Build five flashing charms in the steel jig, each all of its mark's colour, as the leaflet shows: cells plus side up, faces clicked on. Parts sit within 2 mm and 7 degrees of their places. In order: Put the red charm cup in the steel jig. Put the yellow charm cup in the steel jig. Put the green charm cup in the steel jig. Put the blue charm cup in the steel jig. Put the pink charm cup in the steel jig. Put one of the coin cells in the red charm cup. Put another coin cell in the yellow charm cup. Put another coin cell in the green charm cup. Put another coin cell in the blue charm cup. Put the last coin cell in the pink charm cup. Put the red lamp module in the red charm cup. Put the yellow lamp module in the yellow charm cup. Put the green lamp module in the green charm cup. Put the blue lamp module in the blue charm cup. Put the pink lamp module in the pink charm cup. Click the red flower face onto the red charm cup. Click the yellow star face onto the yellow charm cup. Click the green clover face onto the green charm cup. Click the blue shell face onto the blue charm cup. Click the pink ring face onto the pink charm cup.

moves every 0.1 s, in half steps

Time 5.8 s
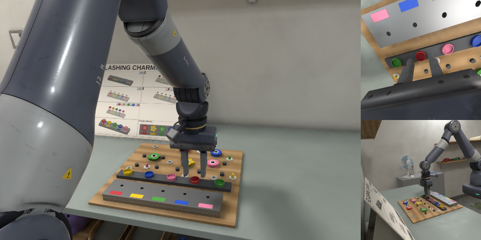C521 R502603393500600500404500527035e478481342

R500520497501498502500
R500508497
R500502500500500500500
hold
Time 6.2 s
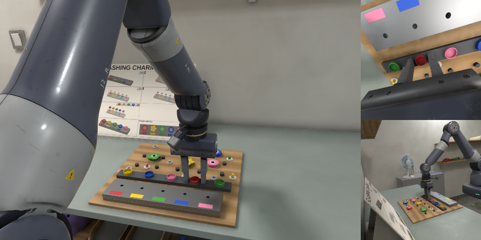C521 R502606393499600500404499526035e478482343

hold
R500498497500500500486
hold
hold
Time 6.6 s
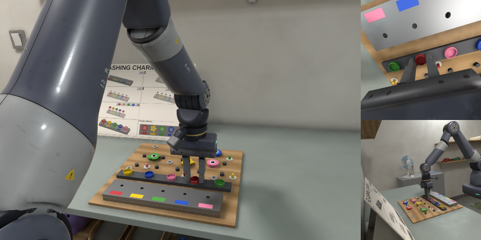C521 R502606393499600500404499526025e478482343

hold
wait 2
R499486498
R496472498
R483460496
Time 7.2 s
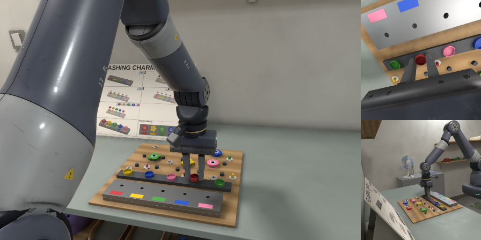C521 R502603393499600500404499526025e477480341

R465458495
R440468493
R418484492
R407494491
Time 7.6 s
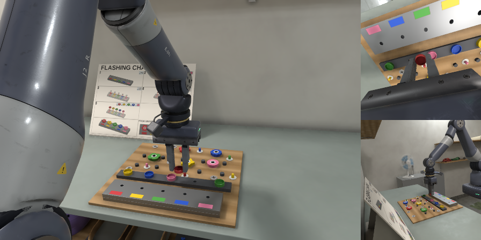C521 R490596392500600500404500526025e470475337

R403498489501500502500
R403500489
R407500491
R411502490
